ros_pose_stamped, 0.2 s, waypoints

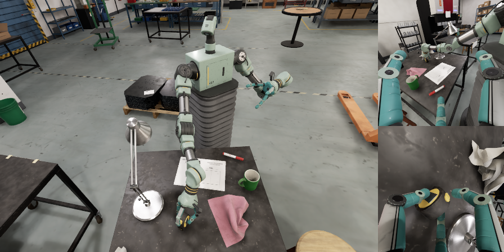R 651 -589 907, 29 -52 -80, -56 -77 30, 50, tips 0 -34 146, 28 16 146, -28 16 146. L 378 96 1207, 5 -99 -11, -92 -9 39, 142, tips 0 82 147, 71 -41 147, -71 -41 147. Camera 1009 -691 1819, -67 34 -66, 50 87 -6
right_pose: {position: {x: 0.6507, y: -0.5887, z: 0.9067}, orientation: {x: 0.915, y: -0.253, z: 0.219, w: 0.225}}
right_gripper: {position: 0.0499}
right_thumb: {thumb_x: 0.0000, thumb_y: -0.0339, thumb_z: 0.1460}
right_index: {index_x: 0.0282, index_y: 0.0161, index_z: 0.1458}
right_middle: {middle_x: -0.0283, middle_y: 0.0161, middle_z: 0.1458}
left_pose: {position: {x: 0.3779, y: 0.0957, z: 1.2072}, orientation: {x: 0.633, y: -0.395, z: 0.379, w: 0.547}}
left_gripper: {position: 0.1421}
left_thumb: {thumb_x: 0.0000, thumb_y: 0.0820, thumb_z: 0.1466}
left_index: {index_x: 0.0711, index_y: -0.0410, index_z: 0.1465}
left_middle: {middle_x: -0.0711, middle_y: -0.0410, middle_z: 0.1465}

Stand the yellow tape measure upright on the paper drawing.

right_pose: {position: {x: 0.6512, y: -0.5903, z: 0.9038}, orientation: {x: 0.915, y: -0.252, z: 0.219, w: 0.225}}
right_gripper: {position: 0.0533}
right_thumb: {thumb_x: 0.0000, thumb_y: -0.0349, thumb_z: 0.1467}
right_index: {index_x: 0.0308, index_y: 0.0175, index_z: 0.1466}
right_middle: {middle_x: -0.0299, middle_y: 0.0175, middle_z: 0.1466}
left_pose: {position: {x: 0.3777, y: 0.0959, z: 1.2072}, orientation: {x: 0.632, y: -0.396, z: 0.380, w: 0.547}}
